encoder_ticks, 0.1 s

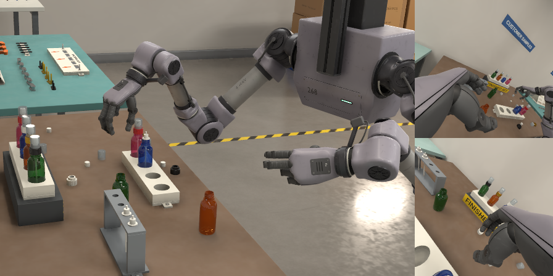R joints 31 24 116 23 -106 13, 545 -367 156, 4 1 -100, 100 -5 4, 42, tips 15 19 125, 23 76 125, 5 75 126, -11 40 66, -27 38 59. L joints 25 42 115 100 -71 45, 501 203 251, -26 -90 -34, -96 27 0, 62, tips 15 -9 125, 24 -85 125, 5 -86 125, -11 -40 66, -27 -37 60. Torso joints 388. Base. Camera 1552 1077 787, -64 -69 -35, -74 67 5
2396,2317,3373,2308,844,2196,42,15,19,125,23,76,125,5,75,126,-11,40,66,-27,38,59,2336,2525,3359,3189,1238,2556,62,15,-9,125,24,-85,125,5,-86,125,-11,-40,66,-27,-37,60,388,0,0,2048

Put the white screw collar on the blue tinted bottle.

2418,2251,3314,2166,855,2211,42,15,19,125,23,76,125,5,75,126,-11,40,66,-27,38,59,2336,2526,3359,3190,1238,2556,62,15,-9,125,24,-85,125,5,-85,125,-11,-40,66,-27,-37,59,388,0,0,2048
